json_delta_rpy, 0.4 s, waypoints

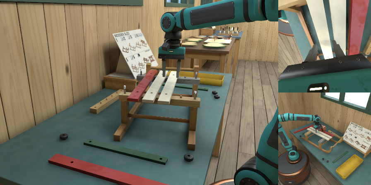R 433 -223 209, 0 1 -100, 100 6 0, 49. Camera 275 813 482, 27 -91 -33, -96 -28 0

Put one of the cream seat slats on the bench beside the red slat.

{"arm": {"position": {"x": -0.4, "y": 0.9, "z": -38.8}, "rotation": {"roll": -0.5, "pitch": 0.0, "yaw": -0.5}}}
